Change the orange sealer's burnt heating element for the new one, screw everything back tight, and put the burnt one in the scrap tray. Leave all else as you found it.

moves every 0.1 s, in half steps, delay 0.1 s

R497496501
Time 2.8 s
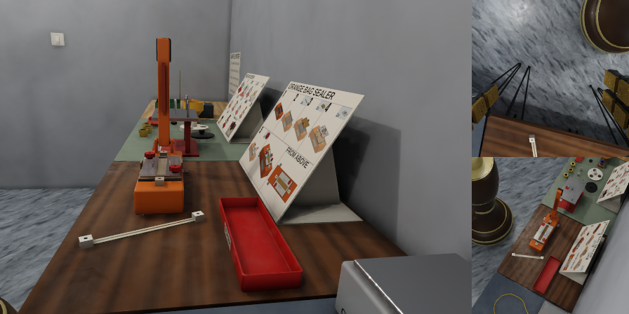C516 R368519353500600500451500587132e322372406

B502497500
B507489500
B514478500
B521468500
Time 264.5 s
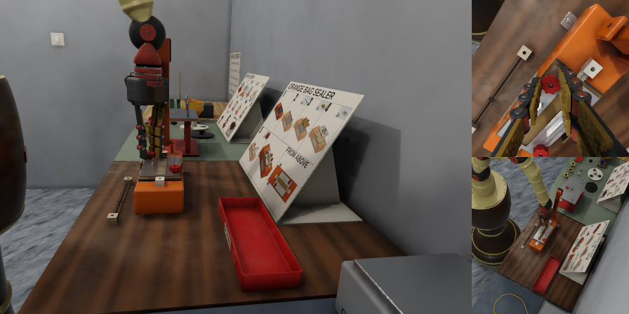C516 R450550449500600500569500572023e405387437

R500496500498520499500
R500496500498516499500
R500496500501510498500
hold
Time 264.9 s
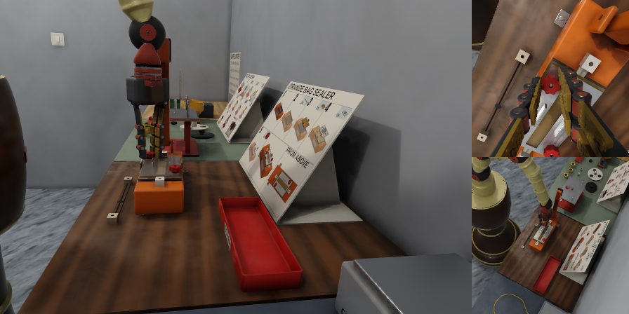C516 R450550449500600499577501564023e405387437

hold
R500496500500502500515
R500496500500502500511
hold
hold
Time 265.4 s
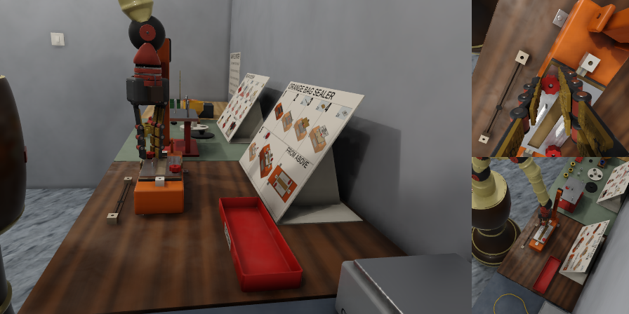C516 R450550449500600500577500563023e405387437

hold
hold
R496494499
R498480499
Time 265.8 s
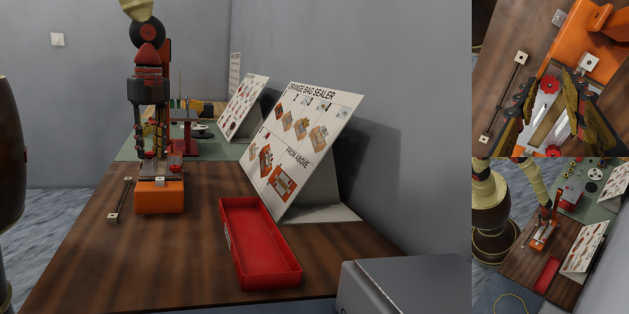C516 R450550449500600500578500563034e405387437

R498466495500494500500
R496462477500470500500
R492468456500442500500
R492482441500424500500
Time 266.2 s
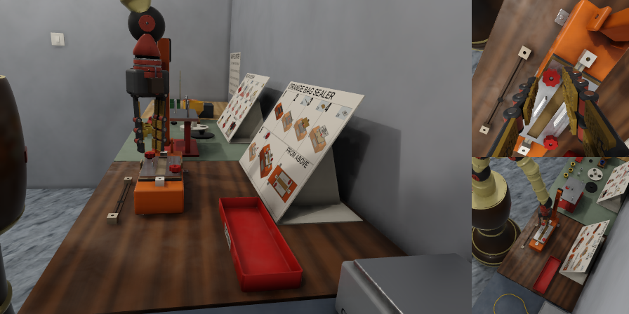C516 R450544446500600500567500574034e401382434

R491494436500414500500
R492500434499410502500
R492498434499408502500
R490498433500408500500
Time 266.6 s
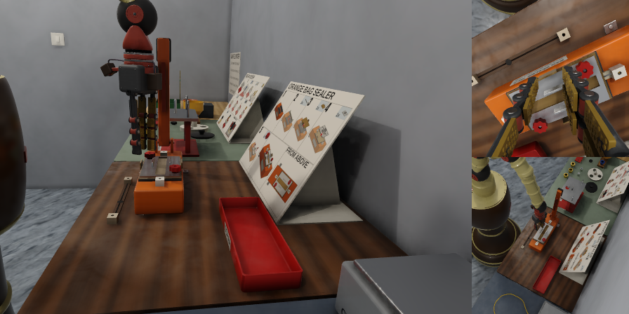C516 R448543432500600500509500600034e400381426

R488498433498410499500
R488500433498410499500
R489500435498408499500
R491498436498408499500
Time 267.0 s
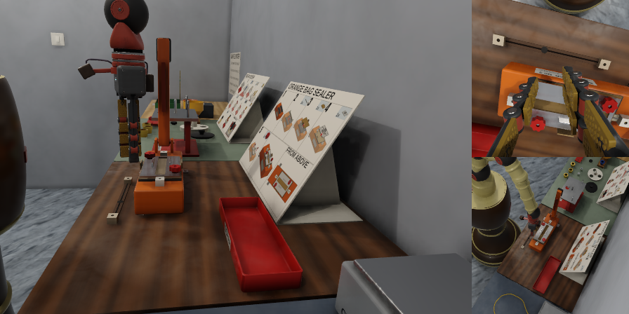C516 R447543417500600501444499583034e400381417

R492498434498410499500
R492498434498410499500
R491502436498410499500
R492516441498416499500
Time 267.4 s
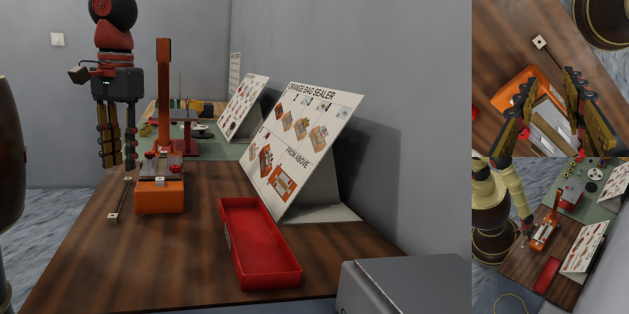C516 R445543405500600501407500537034e399381411

R492532449498428499500
R495538470498454499500
R496532488498480499500
R498516499
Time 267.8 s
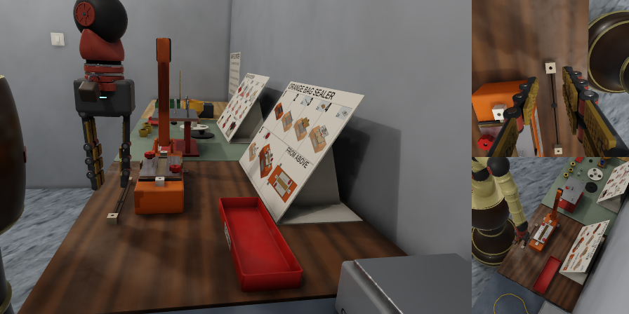C516 R444551394500600501401500486034e404386404

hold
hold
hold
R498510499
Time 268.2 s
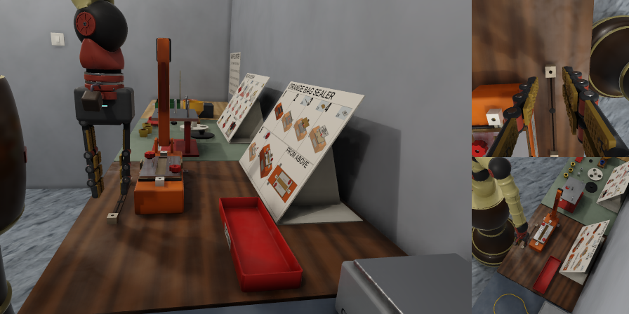C516 R444552394500600500401500485034e404387404

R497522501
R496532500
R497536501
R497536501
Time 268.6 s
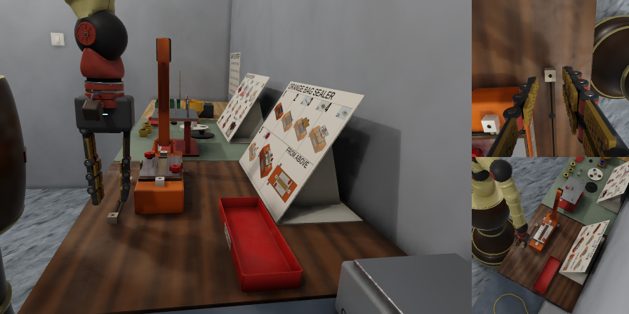C516 R444558394500600500401500485034e408392403

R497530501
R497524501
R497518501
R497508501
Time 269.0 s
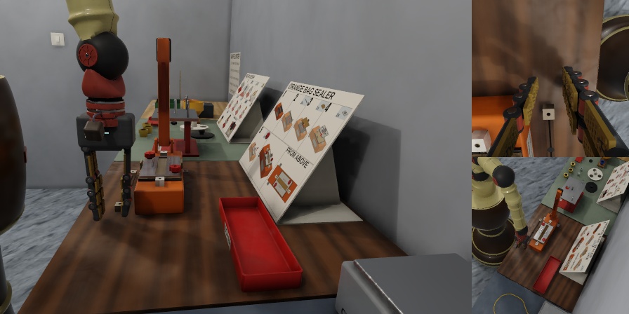C516 R444565394500600500401500485034e412397402

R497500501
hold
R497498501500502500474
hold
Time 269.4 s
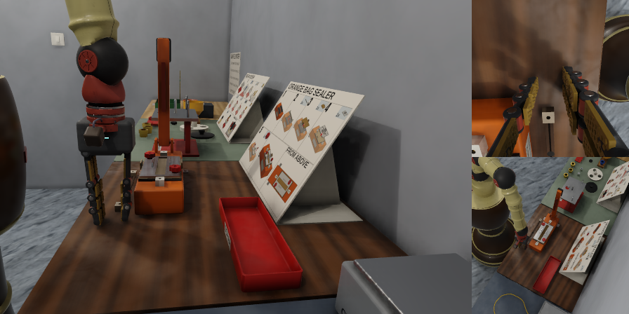C516 R444566394500600500401500485034e412398402

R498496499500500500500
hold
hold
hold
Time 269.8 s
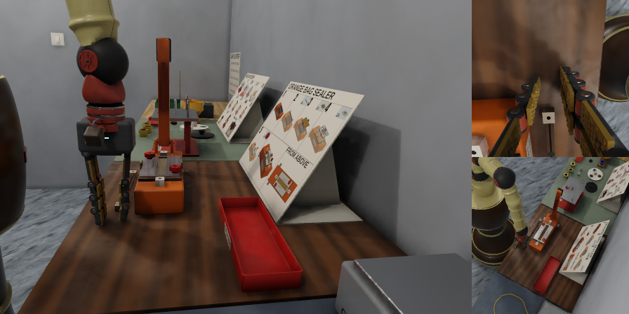C516 R444566394500600500401500486024e412398402

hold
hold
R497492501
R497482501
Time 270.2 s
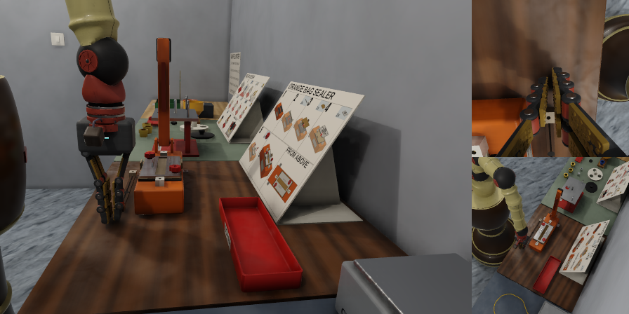C516 R444566394500600500401500486006e412397402

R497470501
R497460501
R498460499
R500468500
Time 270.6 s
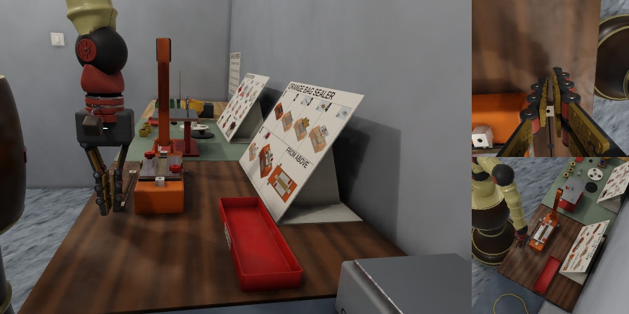C516 R444559394500600500401500486006e408392403

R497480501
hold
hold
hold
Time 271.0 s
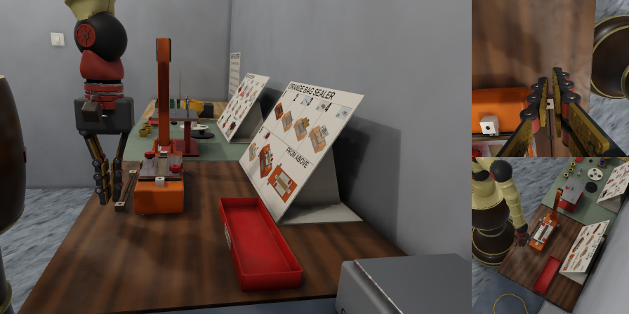C516 R444556394500600500401500486006e407390403

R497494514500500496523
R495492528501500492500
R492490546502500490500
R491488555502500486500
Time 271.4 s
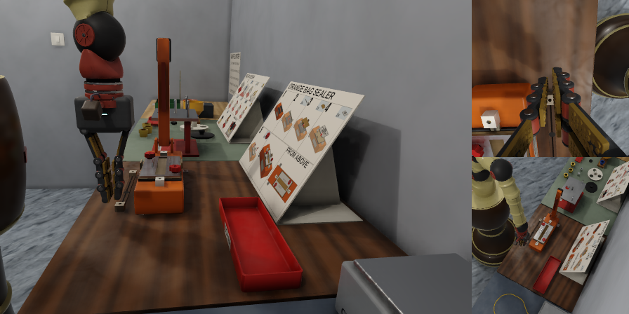C516 R444556397503600500401503486006e406389405

R493488549501498487500
R493490534501498492500
R498494516502500494500
hold
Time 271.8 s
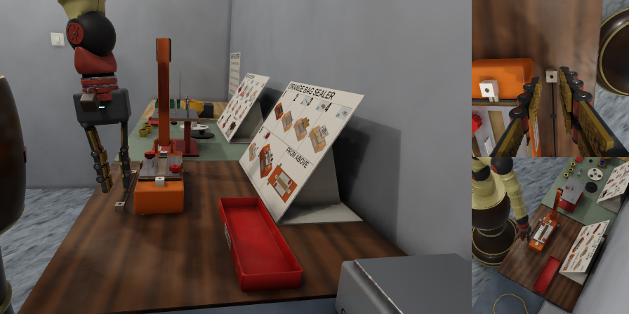C516 R442554407511599501402511485029e401387411

hold
hold
R497512501
R497530501
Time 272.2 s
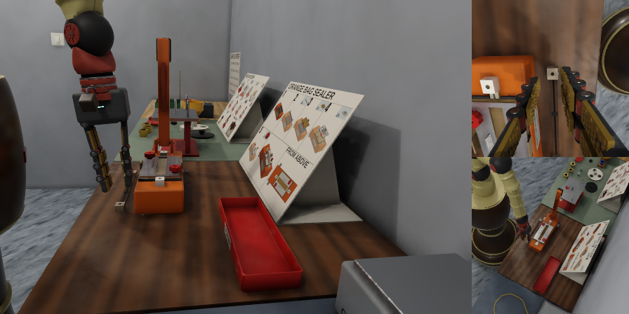C516 R443554407512599501402512485029e400388411

R496538500
R497534501500500500500
R496530500
R497524501
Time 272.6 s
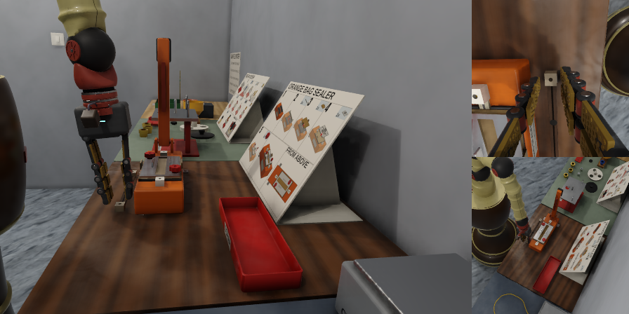C516 R443563407511599502402511485029e403396411

R497512501
hold
R498496499
R498496499500500500479
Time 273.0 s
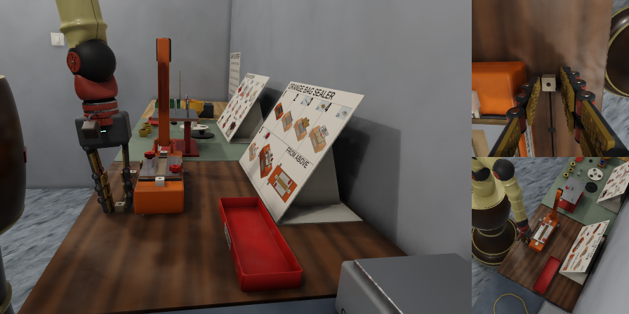C516 R443566407512599502402512485029e403397411

hold
hold
hold
hold
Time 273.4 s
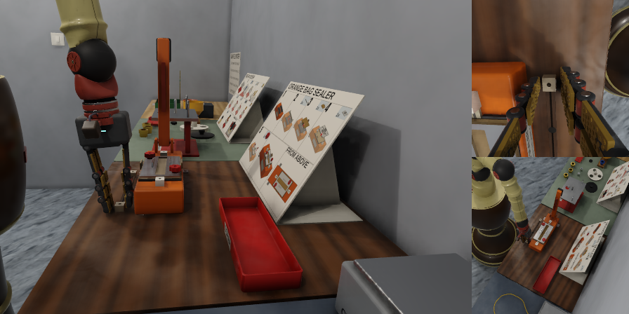C516 R443566407511599502402511485028e404397411

hold
hold
hold
hold
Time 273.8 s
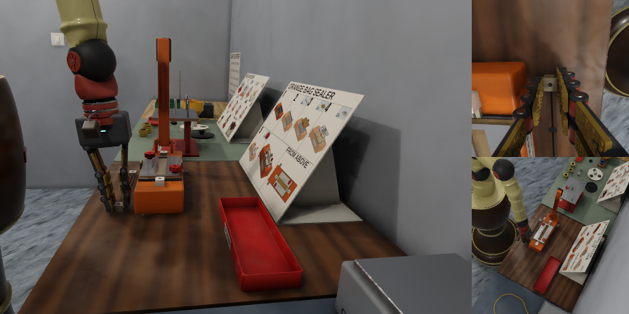C516 R443566407511599502402511485018e404397411

hold
R496496500
R496486500
R496474500
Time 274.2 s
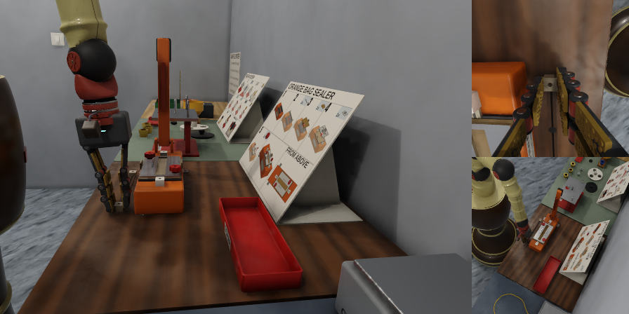C516 R442565407511599502402511485017e403397411

R494462500
R489456500
R491460501
R494472500
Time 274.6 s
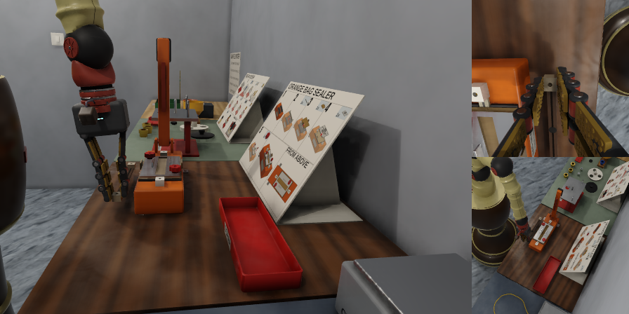C516 R441557407512599501402512485017e400389411

R496486499
R498494499
hold
hold
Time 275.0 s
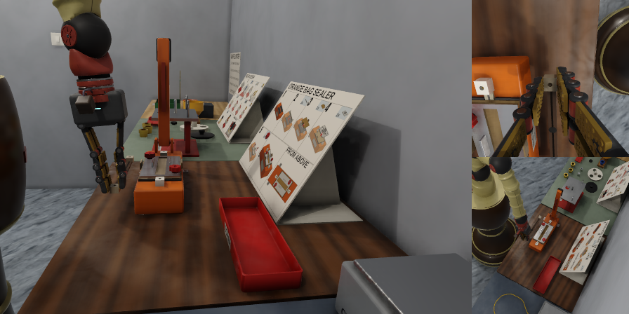C516 R441555407511599501402512485017e399388411

hold
hold
R497496503
hold
hold
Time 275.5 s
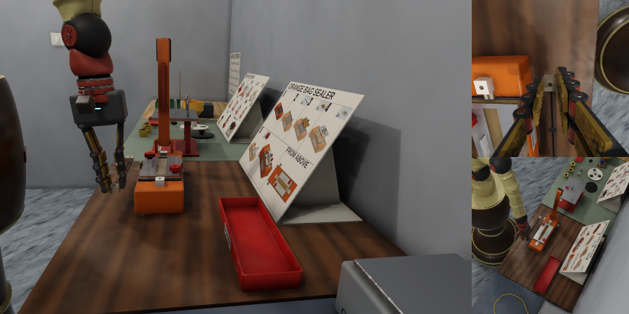C516 R441555407511599501402512485017e399388411

hold
R498480499
R501460498
R509438493
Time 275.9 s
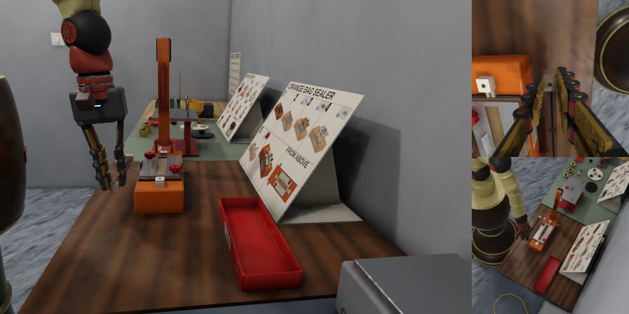C516 R441551407512599501402512485017e397385411

R524430484
R551448465501500503500
R573478447500498504500
R586496438500498504500
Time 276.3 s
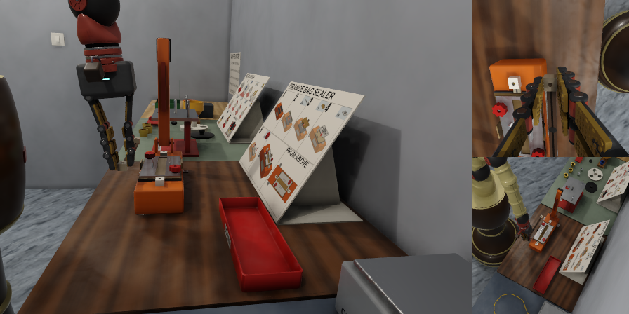C516 R449541402511599502402511485017e394379410

R587498438499500504500
R585496439499500504500
R582494440
R582496442497498501500
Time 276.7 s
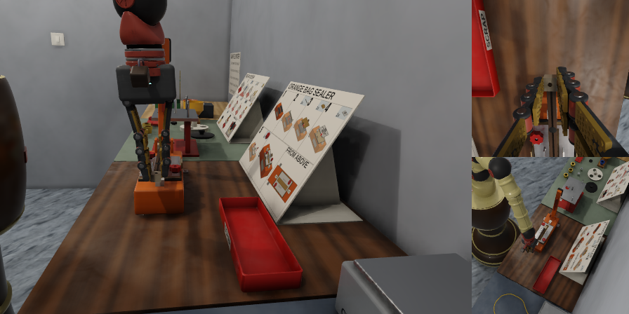C516 R469541389506600502401506484017e405385403

R582496442499498502500
R584496441499500502500
R587496440499500502500
R584498441499498502500
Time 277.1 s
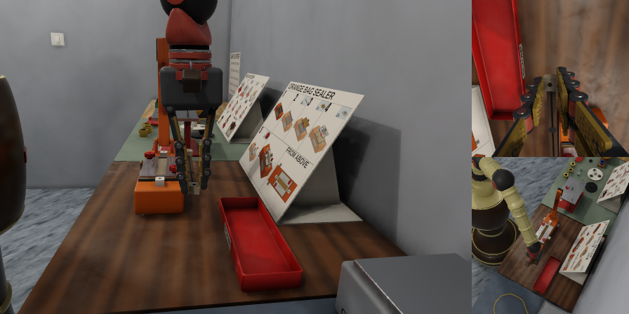C516 R490541374503600502401503483017e418397395

R583496443497498501500
R582496442497498501500
R579500443499500502500
R564524453499500502500
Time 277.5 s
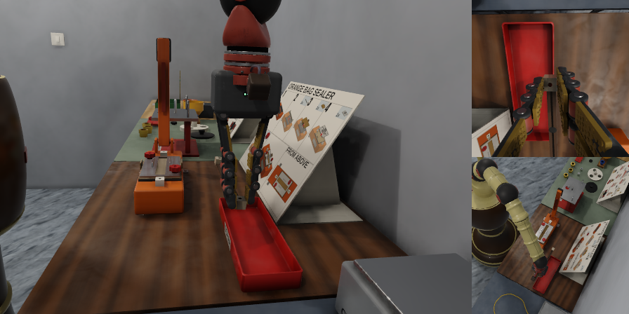C516 R508542362500600502402500482017e428410389

R546548467
R521550485
R505534498
R497514503
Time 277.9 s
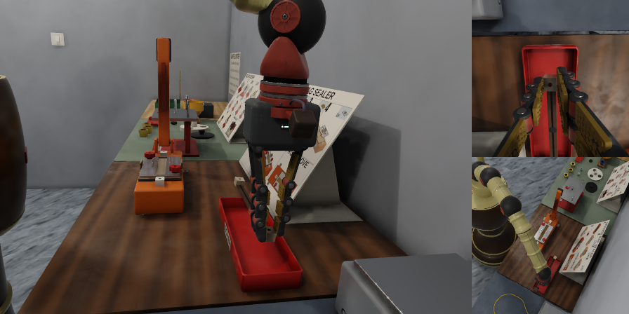C516 R515551357499600501402499482017e433421386

hold
hold
hold
R500506494500502500500
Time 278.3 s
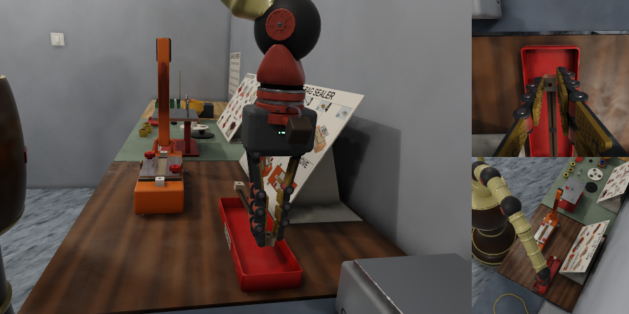C516 R515552357500600501402500482017e434422386

R503516488500504500500
R500532489500504500500
R500542496
R496538500
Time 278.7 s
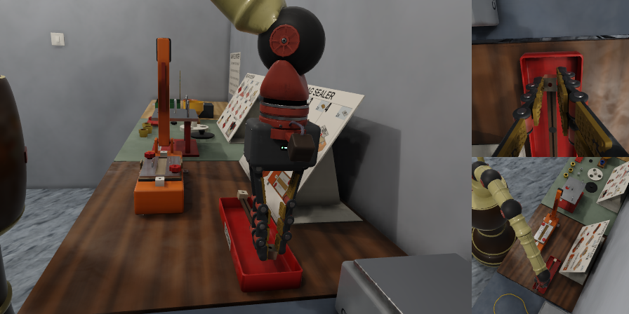C516 R516558355499600501401499484017e435427385

R497524501
R497512501
R497510501
R497506501
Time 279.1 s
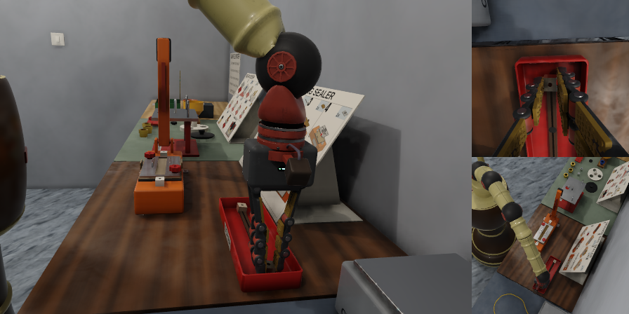C516 R516564355500600501401500484017e436432384

hold
hold
R497496501
hold
hold
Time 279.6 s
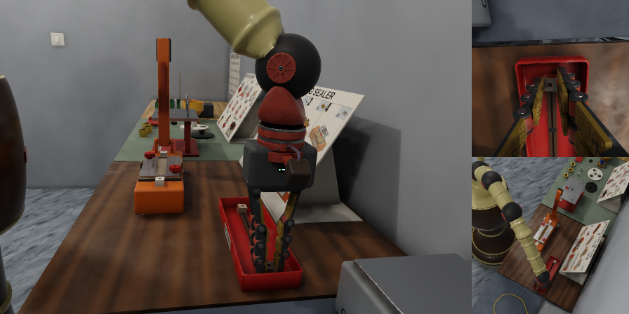C516 R516564355500600501401500484017e437432384

hold
R497498501500500500514
R497498501500500500512
hold
hold
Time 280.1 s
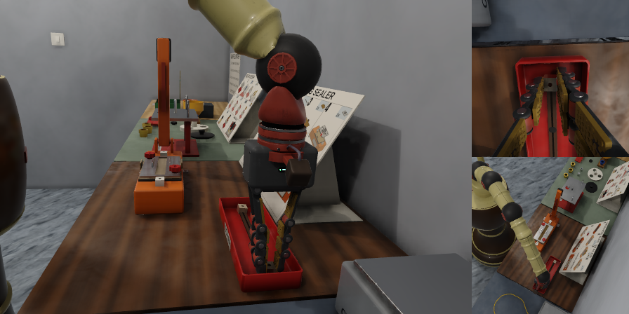C516 R516564355500600500401500484017e437432384

hold
hold
hold
hold
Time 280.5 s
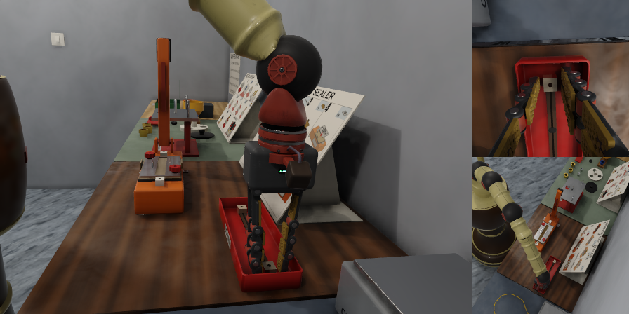C516 R516564355500600501401500484030e437432384

hold
R496486500
R496474500
R497452501
R496430500500500500540
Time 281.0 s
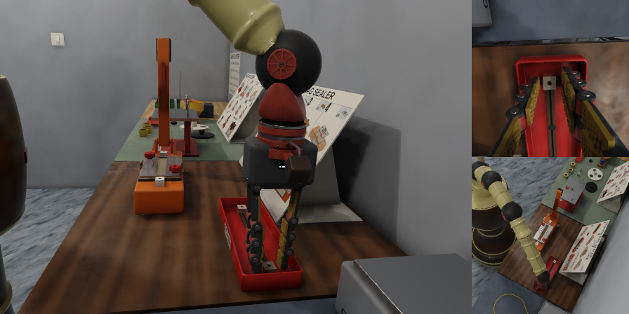C516 R516561355500600501401500484030e435428384

R487410499500500500540
R475406497502500501540
R465412495502500501540
R459424494500500500540
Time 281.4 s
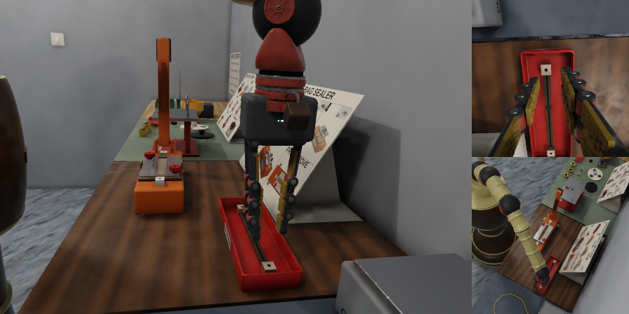C516 R513543354500600501401501484031e429413385

R462444498499500502540
R472462500501500503540
R485480500501500503540
R494490498500500500540
